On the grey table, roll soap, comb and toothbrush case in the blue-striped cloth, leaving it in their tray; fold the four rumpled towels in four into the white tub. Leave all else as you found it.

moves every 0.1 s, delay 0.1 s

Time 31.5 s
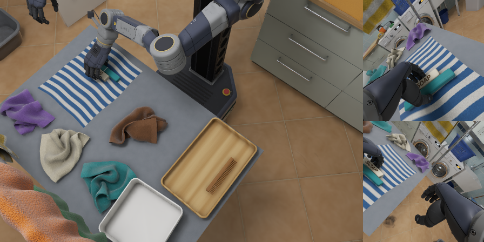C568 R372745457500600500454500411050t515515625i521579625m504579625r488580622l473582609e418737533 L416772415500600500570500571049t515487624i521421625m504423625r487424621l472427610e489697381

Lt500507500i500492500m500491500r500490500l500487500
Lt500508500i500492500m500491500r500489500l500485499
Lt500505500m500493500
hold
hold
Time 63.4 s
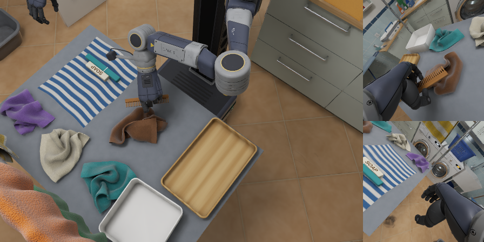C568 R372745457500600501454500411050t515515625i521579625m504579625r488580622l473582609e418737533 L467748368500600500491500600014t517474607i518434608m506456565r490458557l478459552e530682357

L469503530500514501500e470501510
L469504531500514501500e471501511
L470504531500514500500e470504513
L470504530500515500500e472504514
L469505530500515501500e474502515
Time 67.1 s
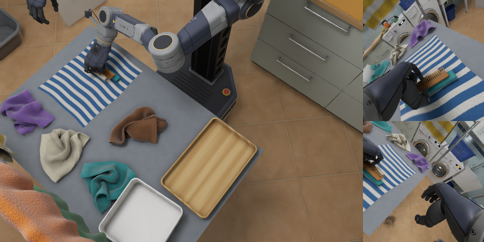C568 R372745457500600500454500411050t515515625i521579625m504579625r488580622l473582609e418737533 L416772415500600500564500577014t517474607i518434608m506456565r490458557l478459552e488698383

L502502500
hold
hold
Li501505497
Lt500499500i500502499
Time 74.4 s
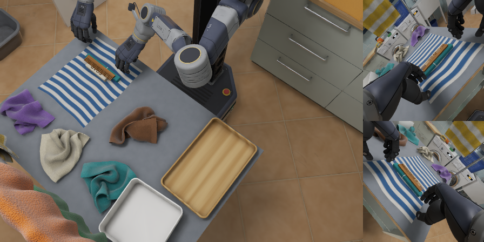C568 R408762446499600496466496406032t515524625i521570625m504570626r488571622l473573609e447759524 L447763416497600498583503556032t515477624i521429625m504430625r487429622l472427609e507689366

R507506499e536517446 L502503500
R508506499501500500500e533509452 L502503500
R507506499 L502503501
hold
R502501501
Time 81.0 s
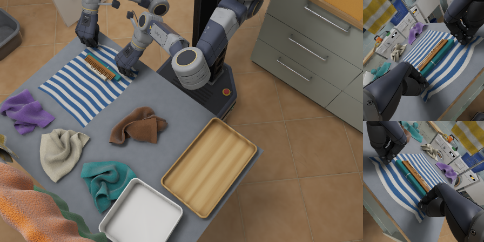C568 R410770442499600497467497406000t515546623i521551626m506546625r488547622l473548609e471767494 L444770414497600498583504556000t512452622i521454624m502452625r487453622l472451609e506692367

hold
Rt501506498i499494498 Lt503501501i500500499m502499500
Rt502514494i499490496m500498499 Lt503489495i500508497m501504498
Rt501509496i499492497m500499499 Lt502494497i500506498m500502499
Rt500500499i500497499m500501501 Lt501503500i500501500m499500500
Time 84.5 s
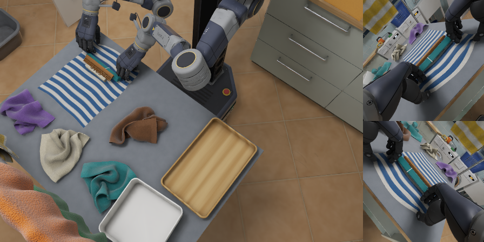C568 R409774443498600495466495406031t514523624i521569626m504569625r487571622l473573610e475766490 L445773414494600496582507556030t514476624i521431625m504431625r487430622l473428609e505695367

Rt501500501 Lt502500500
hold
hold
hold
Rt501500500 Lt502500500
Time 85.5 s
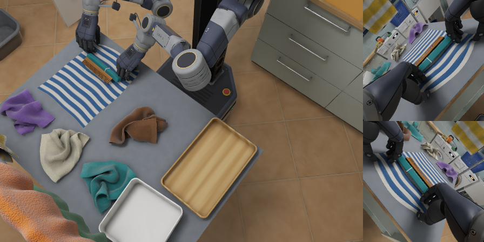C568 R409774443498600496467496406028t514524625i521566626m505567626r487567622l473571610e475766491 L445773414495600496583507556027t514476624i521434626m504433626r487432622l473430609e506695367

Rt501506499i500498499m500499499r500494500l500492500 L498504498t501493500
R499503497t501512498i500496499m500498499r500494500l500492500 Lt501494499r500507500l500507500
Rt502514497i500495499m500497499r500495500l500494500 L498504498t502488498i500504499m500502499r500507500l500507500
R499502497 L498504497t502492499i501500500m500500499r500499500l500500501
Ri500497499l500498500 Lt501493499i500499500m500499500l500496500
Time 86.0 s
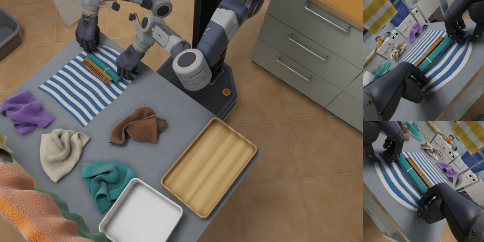C568 R409774442498600496467496406014t515532624i521559625m504562625r487558622l472561610e474767491 L445773413495600496583506556019t514473625i521439625m504439625r487441622l472439609e506695367

Rt500504499i500498499m500498500r500498500l500498500 Lt501496500
Rt500501500 L500503499i500499500
Rt500499500 Lt501495499
Rt500497501i500501501r500499500l500499500 Lt501495499
Rt500496501m500501500r500499500 Lt501495499
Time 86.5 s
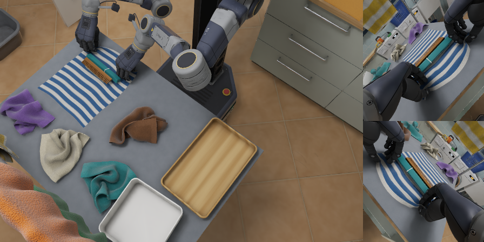C568 R409774441498600495467495406004t516539622i521556624m504559624r487556622l472558610e474767491 L444773413495600496583506556017t515470625i521438625m504438625r487437622l472436609e506695367

Rt500496501i500501501 Lt501495499
Rm500501501r500499500l500499500
R500500501t499496502i500501501
Lt501497500
Lt501498500
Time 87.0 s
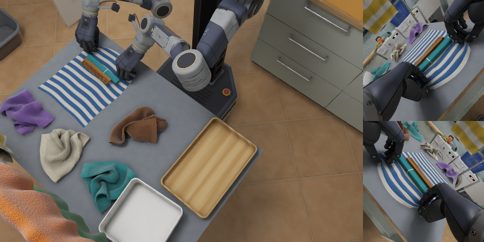C568 R408774441498600495467495406008t516536623i521558625m504560625r487554622l472557610e474767491 L444774413495600496583507556013t515467624i521438625m504438625r487437622l472436609e506695367

Rt499498501i500499500m500498500r500498500l500498500
hold
Rt500501499i500497499m500498499 Lt500495500i500505500m500505500r500506500l500505500
Rt500506498i500495498m500497499r500499500 Lt500496500
Rt500507498i500494498m500497499l500499500 Lt500495500i500505500m500505500r500506500l500505500
Lt500494500i500505500m500505500r500506500l500505500
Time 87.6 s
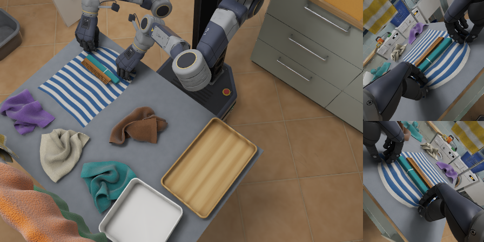C568 R408774442498600496467495406003t516538623i521555625m504557625r487552622l472554610e474767491 L444774413495600496583507556009t515465625i521442625m504442625r487442622l472439609e506695367

R500500500 Li500505500m500505500r500506500l500505500
Rt500504499m500499500r500499500 Lt500492499i500506500m500505500r500506500l501505500
Lt500491499i500506499m500506500r500506500l501505500
Rt500505499 Lt500491499i500506499m500506500l500505500
Rm500499500l501499500 Ll500504500
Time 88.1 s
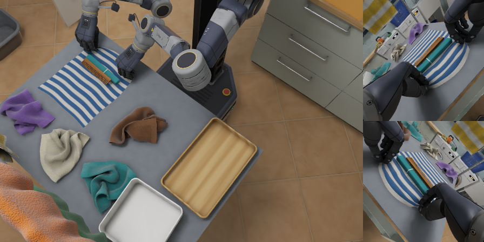C568 R408774442498600495467495406000t516540623i521554624m504555624r487551622l472554610e474767491 L444773413494600496583507556000t515461625i521448626m504449626r487451622l472447609e506695367

Ri499496499r500499500 Lt501491497i499506498m500502498
Lt501486495i499508497m500503497
Ri500495499m500499500l500499500 Lt502483495i499508497m500504498
Rt501505498r500499500
Rt501506498m500498499
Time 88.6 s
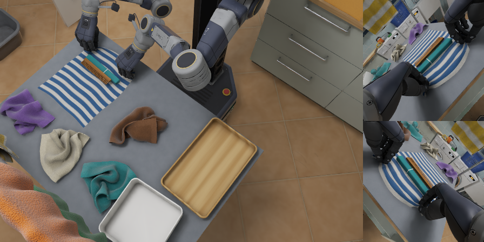C568 R408774441498600495467495406000t515541623i521554625m504554625r487550622l473552610e474767491 L444773413494600496582507556000t514460626i522450626m504452625r487453622l472451609e506695367

Ri499495498l500499500
hold
Rm500499500 Lt502484495i498510496m501504498
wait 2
R500499500 L501501499
R500497500 L501499499
R500495500 L500497500e500495499
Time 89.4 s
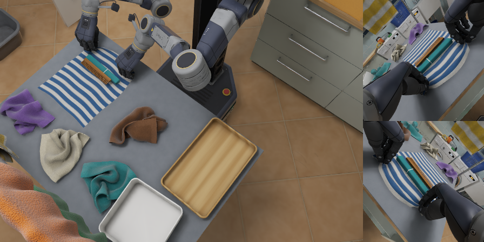C568 R408774441498600496467495406000t515541623i521554625m504554625r487550622l473551610e474767491 L444773413494600496582507556000t514459626i522448626m504452625r487453622l472451609e506695367

R501494500 L501495501m500503499e499493500
R501493500 L501495501
R501494500 L501495500t502488496
R500495500 L500494500
R501495500 L500494500
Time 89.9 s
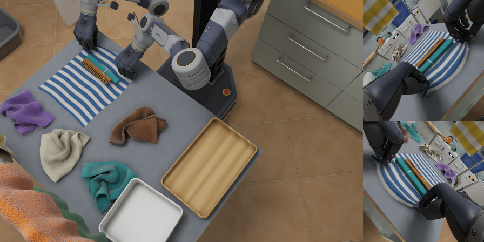C568 R408771441498600495467495406000t515541623i521554625m504553625r487550622l473551610e470767494 L444771412494600496582507556000t514455625i522450626m504453625r487453622l472451609e506693367

R501494500 L501494500
R501495500 L501495500
R501497501 L501497500
Lt501502500i499500500m500496500r500496500l500496500
Lt501503499i500499500
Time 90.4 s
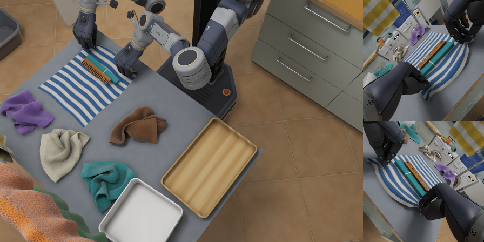C568 R408769441498600495467495406000t515541623i521554625m504553625r487550622l473551610e467767496 L444769412495600496582507556000t514455625i522450626m504453625r487453622l472451609e506692366

Ll500497500
Lt500500499i500501499
Lt500497499i500503499m500499500
Lt501496499i500502499
L501500500500499500500t501503500i500496500m500495500r500494500l499495501
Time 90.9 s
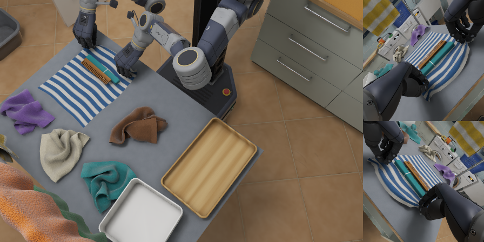C568 R408769441498600495467495406000t515541623i521554625m504553625r487550622l473551610e467767496 L444769412495600496582507556000t514457624i522448626m504449625r487449622l472447609e506692366

L501500499501497500500t501514500i501487501m500490500r500489500l499489501
L501500499501497500500t500520500i500484500m499479502r500480501l500484500
L502501499500497499500i499485500m500485500r500486500
L502501500500497499500t500509500l501492499
L501500500501497499500i499497500l501495500
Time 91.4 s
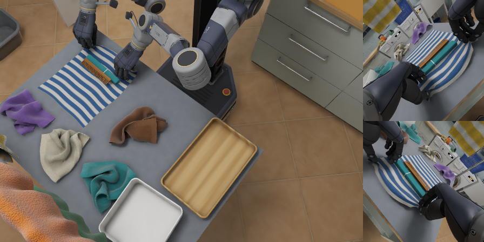C568 R408769441498600495467495406000t515541623i521554625m504553625r487550622l473551610e467767496 L444769412496600496580506560030t514475624i522431626m503430626r487430622l472431609e506692366

L501500499501497499500t501501501
L501500499501497500500
L501500499501497500500
L501500499500497499500
L501500499500497499500
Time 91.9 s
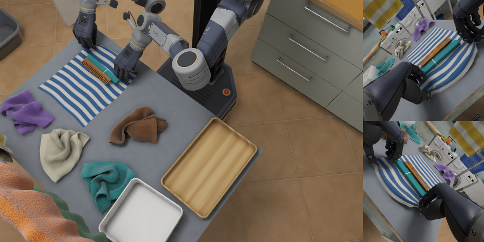C568 R408769441498600495467495406000t515541623i521554625m504553625r487550622l473551610e467767496 L444770411497600498576504565032t515477625i521430626m504430625r487430622l473427610e506694366

L501500500501497500500
hold
R501499500 L502500500
hold
hold
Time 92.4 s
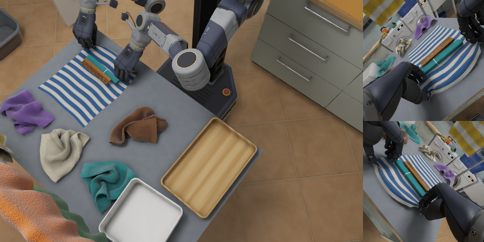C568 R408769441498600495467495406000t515541623i521554625m504553625r487550622l473551610e467767496 L445770411498600499574503567032t515477625i521430626m504430625r487430622l473427610e506694367

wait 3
L501503501e497497502
L501506501e497501503
L500506500
L501506500
L501506500
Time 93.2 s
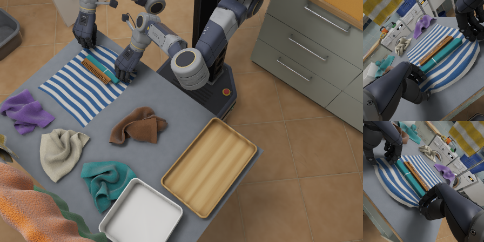C568 R408769441498600495467495406000t515541623i521554625m504553625r487550622l473551610e467767496 L444772411498600499574503567032t515477625i521430626m504430625r487430622l473427610e505695367

L501505500
L501503500
hold
hold
Lt500495500i500505500m500504500r500505500l500503500
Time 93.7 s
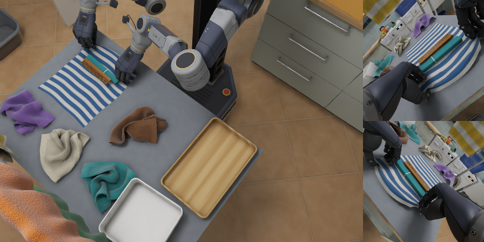C568 R408769441498600495467495406000t515541623i521554625m504553625r487550622l473551610e467767496 L445774411498600499574503567032t515477625i521430626m504430625r487430622l473427610e505696367

Lt500494500i500506500m500510500r500506500l500510500
Li500506500m500505500r500506500
L500502500499500500500t500493500i500506500m501505500r500506500
Lt500492499
Lt501492499m500503500
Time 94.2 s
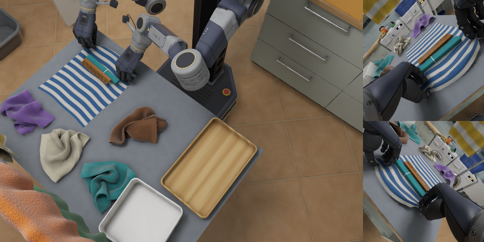C568 R408769441498600495467495406000t515541623i521554625m504553625r487550622l473551610e467767496 L445774411498600499574502567022t514475625i521438626m504438625r487438622l473437610e505696367

Lt501491498i500504499r500506500l500506500
Lt502489497i500506498m500502499l500507500
Lt501488497i499506498m500503499r501505499
L501501500t500499500i500497500m500499500r501496499l500496500
Lt500503501i500498501m500500501r500501500l500501500
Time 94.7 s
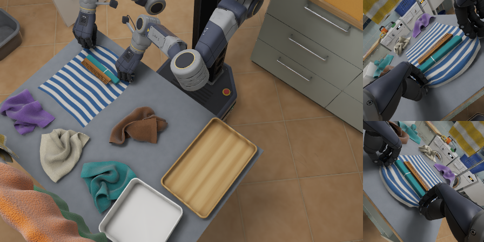C568 R408769441498600495467495406000t515541623i521554625m504553625r487550622l473551610e467767496 L444774411498600498574503567003t516462622i521445624m504441624r488445622l472443610e505696367

Lt500499500i500501500m500501500r500502500
Lt500497499
Lt500498500r500502500l500502499
Li500501500r500502500
Lr500501500l500501500
Li500501500m500501500r500501500
Lt500496499i500503500m500503500r500501500
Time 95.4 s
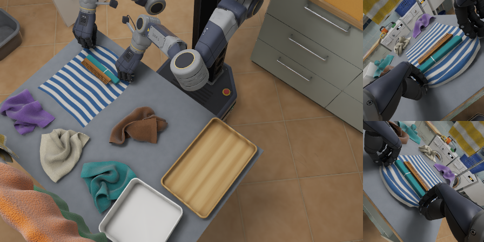C568 R408769441498600495467495406000t515541623i521554625m504553625r487550622l473551610e467767496 L444774411498600498574503567003t515461623i521445624m504442625r488447622l472445609e505696367

Li500504499l500501500
Lt500495498m500503499r500501500
Li500504499r500502500l500502500
Lt501495499m500502500
Lr500501500
Lm500501500
Lt501495498i499505498m500502499r500501500l500501500
hold
R500499501 L501497500
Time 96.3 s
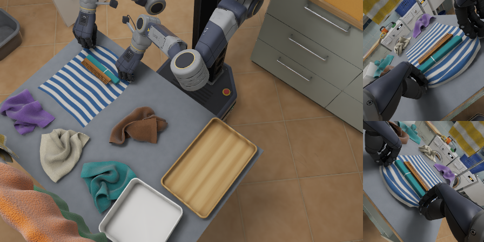C568 R408769441498600495467495406000t515541623i521554625m504553625r487550622l473551610e467767496 L445774411498600498574503567000t515459623i521446625m504446624r488450622l472448609e505696367

R500498500 L501493499
R500497500 L500490498
R499497500 L500489498
R499496500e486501510 L500489497e502491498
R498495499501501499500e482500512 L499489497e503490498
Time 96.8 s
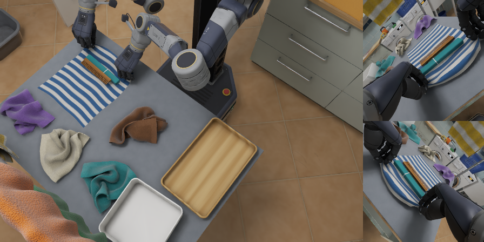C568 R407768441498600496467495406000t515541623i521554625m504553624r487550622l473551610e465767498 L444771410498600498574503567000t515459623i521446625m504447624r488450622l472448609e506694367

R497495498e480498512 L498490496501500499500
R497494496501501500500e479497512 L497491495
R497494496502501500500 L497492493
R497494496502502499500 L497492493
R496494495 L496494493501500499500
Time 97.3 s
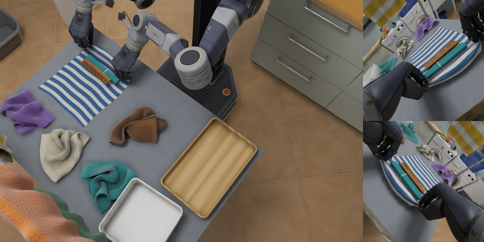C568 R405765439499600498465498406000t515541623i521554625m504553624r487550622l473551610e454766504 L443765407499600499574502567000t515459623i521446625m504447624r488450622l472448609e508690365

R495495494501501500500 L495495492
R494497493501502500500 L495496492
R494499492 L495498491
R494500492500501500500 L495500491
R495500492500501500500 L495501492e501499500
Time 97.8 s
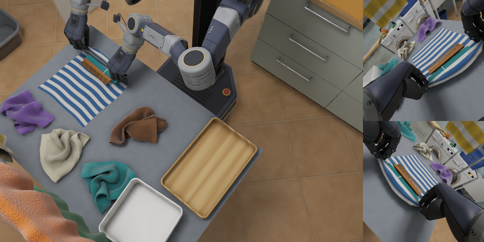C568 R402763436500600500462500407000t515541623i521554625m504553624r487550622l473551610e443763507 L440763403500600500574500567000t515459623i521446625m504447624r488450622l472448609e510689364

R495500492e489496500 L494501492e500498500
R494501492500501500500e492495500 L494501492e501499499
R495501493500501501500e494496499 L495501492
R496501494 L497501493
R498500496499501500500 L498500496
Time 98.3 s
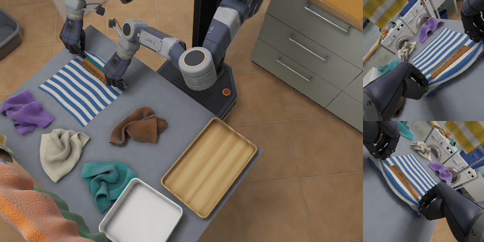C568 R399764431500600501461501408000t515541623i521554625m504553624r487550622l473551610e438761506 L436764398500600500574500567000t515459623i521446625m504447624r488450622l472448609e510689364

hold
hold
hold
hold
hold
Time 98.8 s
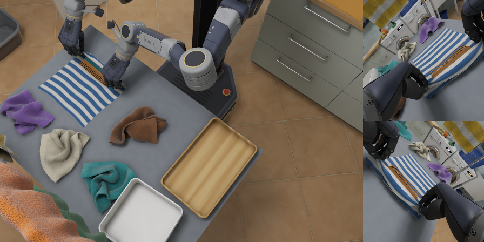C568 R398764430500600500460500408000t515541623i521554625m504553624r487550622l473551610e437761506 L435764397500600500574500567000t515459623i521446625m504447624r488450622l472448609e510689364

hold
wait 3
R500501500499500501500 L501501499499500501500
R499503499497501502500 L500503498497500503500
R499504498496501502500 L500504498497500504500
R499504498496501502500 L500504499497500504500
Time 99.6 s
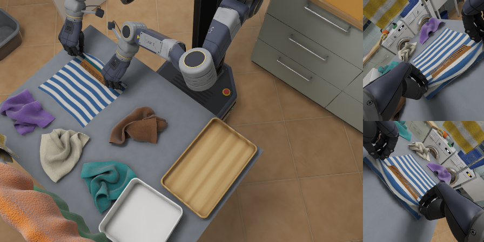C568 R397765430499600498459498409000t515541623i521554625m504553624r487550622l473551610e439762506 L435765397498600498574503567000t515459623i521446625m504447624r488450622l472448609e510690364

R499504499496501502500 L500504498497500503500
R499503499496500502500 L500504498497500503500
R500502500497500502500 L500502499
hold
R501499500
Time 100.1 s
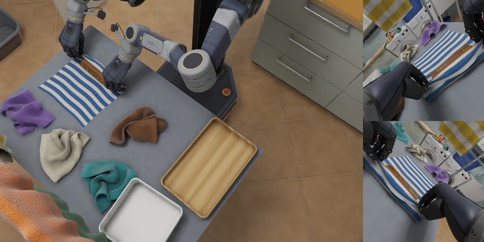C568 R396767428496599491459490409000t515541623i521554625m504553624r487550622l473551610e447765505 L434767396492599493574510567000t515459623i521446625m504447624r488450622l472448609e510692364

hold
L501500500
R499500499t501501499i500499499m500503500r500504500l499504500 L499500498499500501500t501499500i500501500m500497501r500496500l500496500
R498500496499500500500t500494501i500506500m500508501r500507500l499511500 L498500495t501507501i500494500m500492501r500492500l501494500
R497501495498501501500t500488501i500510500m500511501r500512500l500514500 L497501494499500502500t500512502i500490500m500489501r500488500l500487500
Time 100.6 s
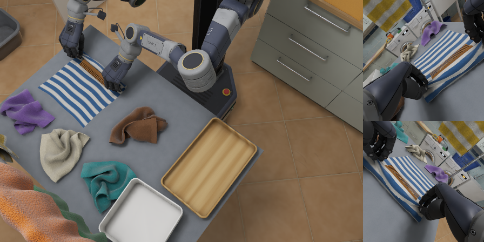C568 R396767428496599491459490410000t515541623i521554625m504553624r487550622l472552610e447764505 L434767395492599493574511567000t515459623i521446625m504446624r488450622l472447609e510692364

R496501494498501501500t500488502i500510501m500509501r500508499l500509500 L496501494499500502500i500490500r500492500l500490500e499500500
R496501494498500501500t500493501r500509500l501507499 L497501495498500502500t500507501r500491500l500493500e498498501
R496501495498500501500 L496500495m500498500l500495500
R497501495498501501500 L496501495499500501500
R497500494498501501500l500501500 L496501494499500502500r500499500
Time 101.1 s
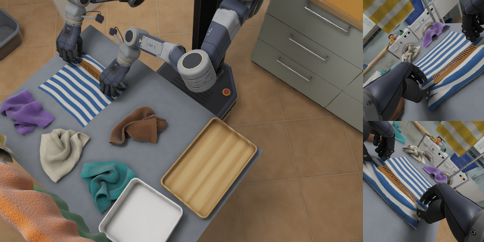C568 R393768425494599487458486410022t515529625i521565626m504565626r487565622l473567609e446764505 L431768392489599490573515566021t515471625i521435625m504435625r488435621l472434609e510692364

R496501494 L497502494
R496501494499500501500 L497501494499500501500
R496501494 L496501494
R496502495 L496502494
R496502495499500500500 L496502495
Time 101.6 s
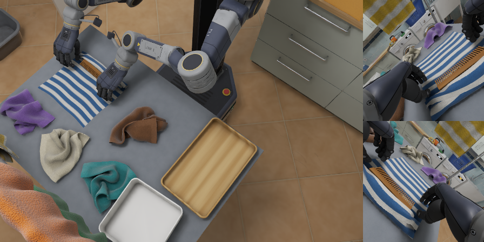C568 R391769421493599485458484411022t515528625i521565626m504565626r487566622l472568609e444764504 L428769388487599489573517566022t515472625i521435625m504434625r488434621l472432609e510693364

R497502494 L496502494
R497502494 L497502495
R496502494 L497502494e500499500
R496502495e491496501 L496502494e498499501
R497502496 L497502496
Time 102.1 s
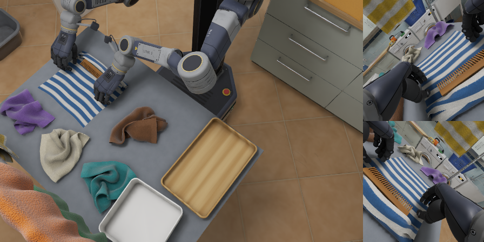C568 R388771418493599484458483411022t515528625i521565626m504565626r487566622l472568609e441763504 L426771385487599489573517566022t515472625i521435625m504434625r488434621l472432609e510694364

R499501497 L499501498
R500499499 L500499499
hold
hold
hold
hold
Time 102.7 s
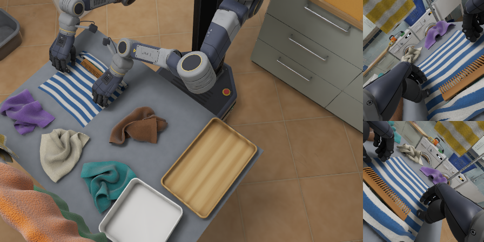C568 R387771416493599484458483411022t515528625i521565626m504565626r487566622l472568609e438762504 L425771383487599489573517566022t515472625i521435625m504434625r488434621l472432609e509694364

hold
R503491500501500500500t500494500i500506500m500506500r500506500l500506500 L501492498t500506500i500493500m500493500r500493500l500493500
R504482500t500486500i500514500m500514500r500511500l500514500 L500486496501501499500t500514500i500486500m500486500r500489500l501487500
R505478500502501500500t500478500i500521500m500520500r500517500l499521500 L499483494501502499500r500489500
R507479500t500475500i500525500m500524500r500523500l500521497 L499484493501502499500r500492500l500493500e506486497
R509484499502501499500t500477499i500524499m500523500r500523501l500519494 L499487493501502499500r500496500
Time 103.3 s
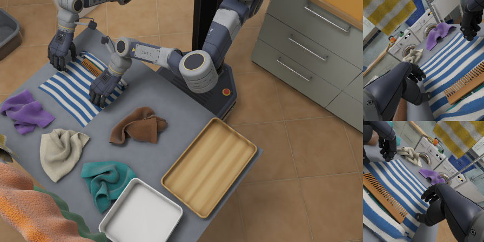C568 R388765416493599486457485411049t515515625i521579626m504579626r487577622l472583610e434760504 L424767382488599490574516565045t515483625i521423625m504423625r488424622l473421609e511691363

R511489499t500482498m500520499r500518500l501511495 L499491492501502499500
R512494499501501500500t500489498i500507499r500511499 L500494492502501499500
R513496498501501500500t500494499i500504499r500508499l500505497 L500495492
R514497498501501499500 L500497492501501499500
R515498498501501499500 L499497492501501498500
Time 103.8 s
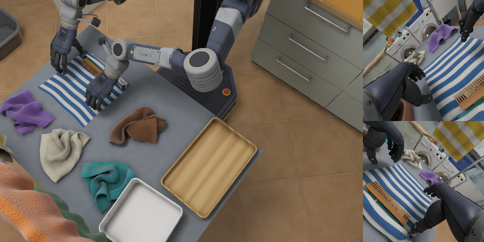C568 R393760416494599489455487412096t515488623i521604625m504606625r487604622l472602604e431759503 L423762378490599492576513564050t515486625i521421625m504421625r487420622l472418610e514687362

R514498498e498501498 L499497492
R514498499501501500500 L499497492501501499500
R514498499 L499497492501501499500
R514498498501501499500 L499497492501501499500
R514499499 L500498492
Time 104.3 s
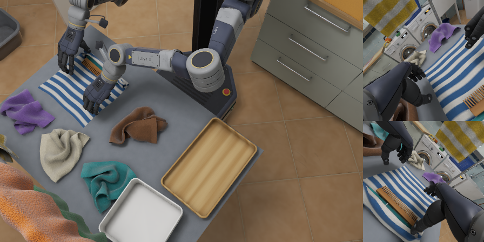C568 R401759415494599490453489412096t515488623i521605624m504606625r487607622l473602603e432760501 L422761373493600495578509562050t515486625i521421625m504421625r487420622l472418610e515686362

R514498498501501500500 L499498493501501499500e501495500
R514498498501501500500 L499497493e499495501
R514498499501501499500 L499497492501501499500e500499500
R514499499501501499500 L499498492501501498500
R514501498 L499497492
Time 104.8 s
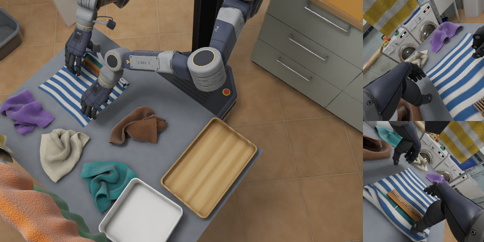C568 R408759414495600492452491413096t515488623i521605624m504606625r487607622l473602603e432760499 L422760369495600497579506561050t515486625i521421625m504421625r487420622l472418610e516685361

R512504497501500500500 L499498493
R509506498501501500500 L499498493501500500500
R506508499 L498499495
R505509499 L498499497
R502510499 L498499498
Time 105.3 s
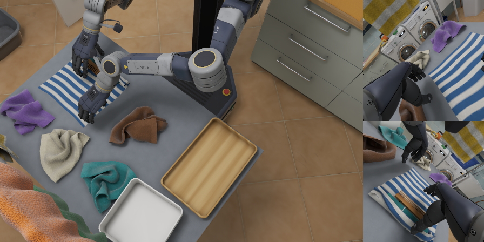C568 R413761412496600494450493414096t515488623i521605624m504606625r487607622l473602603e435761498 L420760365496600498579504561050t515486625i521421625m504421625r487420622l472418610e516685361

R501510499 L499499498
R501506499
hold
hold
hold
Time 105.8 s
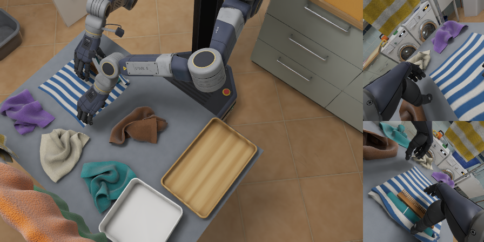C568 R414765412496600494450493414096t515488623i521605624m504606625r487607622l473602603e439763499 L420759364496600498579504561050t515486625i521421625m504421625r487420622l472418610e516685361

hold
hold
hold
hold
hold
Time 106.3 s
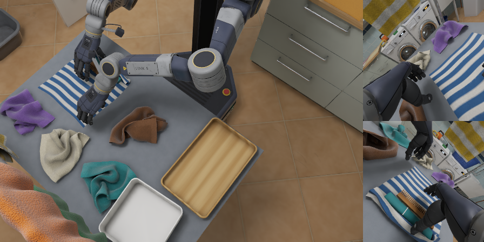C568 R414765412496600494450493414096t515488623i521605624m504606625r487607622l473602603e439763499 L420759364496600498579504561050t515486625i521421625m504421625r487420622l472418610e516685361

hold
hold
hold
hold
hold
hold
